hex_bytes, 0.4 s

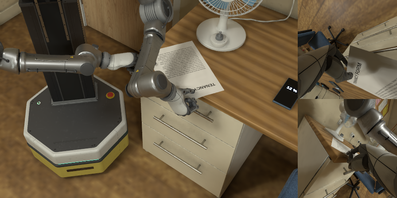R -49 1037 992, 50 87 4, 86 -50 7, 0, tips 27 85 102, 31 118 133, 5 44 71, -11 41 64. L 149 1012 839, 65 35 67, -22 -76 61, 12, tips 15 -30 135, 16 -70 135, 7 -47 80, -11 -43 71. Camera 1764, -1 77 64, 100 1 0

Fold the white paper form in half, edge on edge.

8067F981B8008007FFFFF80080080080581C7E880080080080080080081780F81B800801800EF28037D17F48018187F68018057F4800800800
